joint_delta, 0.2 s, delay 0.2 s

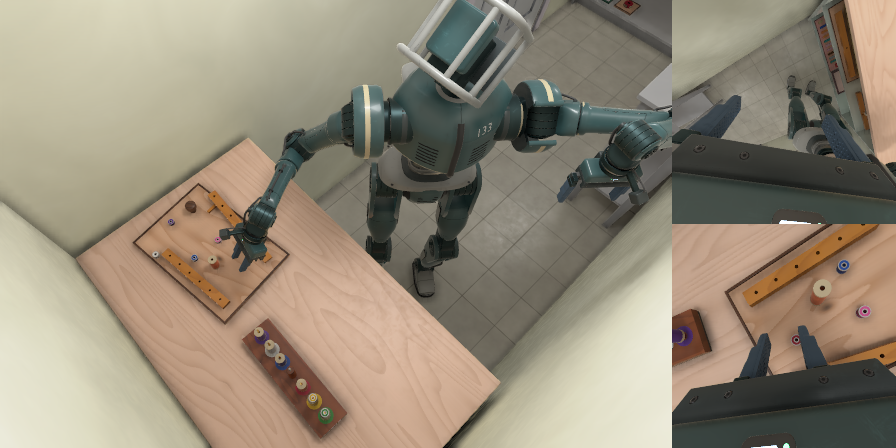R joints -28 30 40 116 21 -83 -138, 272 -585 96, 26 -44 -86, -86 -50 0, 38. L joints 127 68 -83 123 -54 115 -117, 289 279 455, 0 0 -100, 0 -100 0, 110. Torso joints 509. Base. Camera 828 -302 1421, -45 0 -89, 3 100 -1

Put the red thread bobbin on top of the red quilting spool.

R485495520496511503496500 L500500500501500500500500
